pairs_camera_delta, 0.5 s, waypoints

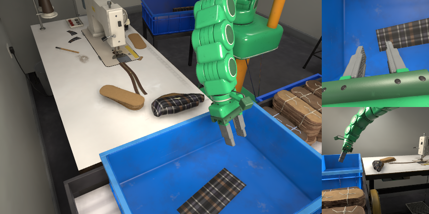R 220 88 731, 34 87 35, -77 47 -44, 42. Camera 1391, 0 -75 -66

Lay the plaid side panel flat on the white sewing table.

position x=+4 y=+53 z=+8 rotation rx=+1.8 ry=-7.0 rz=+2.1
